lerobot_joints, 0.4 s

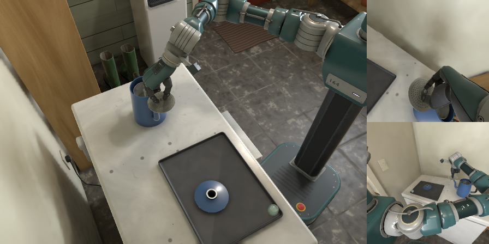R joints 96 73 -79 102 68 -80 47, 561 -375 209, 0 0 -100, 95 -32 0, 5, tips 15 30 124, 16 57 126, 6 45 65, -10 42 57, -22 41 52. Torso joints 653. Base. Camera 934 175 966, -39 -45 -80, -73 68 -4
{"j1.pos": 96.0, "j2.pos": 73.0, "j3.pos": -79.5, "j4.pos": 101.5, "j5.pos": 67.9, "j6.pos": -80.2, "j7.pos": 46.6, "grip.pos": 6, "thumb_x.pos": 15.1, "thumb_y.pos": 30.4, "thumb_z.pos": 124.4, "index_x.pos": 15.9, "index_y.pos": 56.8, "index_z.pos": 125.8, "middle_x.pos": 6.5, "middle_y.pos": 44.6, "middle_z.pos": 64.7, "ring_x.pos": -9.7, "ring_y.pos": 42.1, "ring_z.pos": 57.3, "little_x.pos": -21.9, "little_y.pos": 41.3, "little_z.pos": 51.8, "t1.pos": 652.7, "forward.pos": 0.0, "left.pos": 0.0, "turn_left.pos": 0.0}

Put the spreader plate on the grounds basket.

{"j1.pos": 93.9, "j2.pos": 79.7, "j3.pos": -77.4, "j4.pos": 93.9, "j5.pos": 69.5, "j6.pos": -76.6, "j7.pos": 36.6, "grip.pos": 0, "thumb_x.pos": 15.8, "thumb_y.pos": 39.5, "thumb_z.pos": 122.0, "index_x.pos": 16.8, "index_y.pos": 48.1, "index_z.pos": 123.0, "middle_x.pos": 6.5, "middle_y.pos": 44.6, "middle_z.pos": 64.5, "ring_x.pos": -9.8, "ring_y.pos": 41.9, "ring_z.pos": 57.5, "little_x.pos": -21.4, "little_y.pos": 40.9, "little_z.pos": 52.5, "t1.pos": 652.7, "forward.pos": 0.1, "left.pos": 0.0, "turn_left.pos": 0.0}
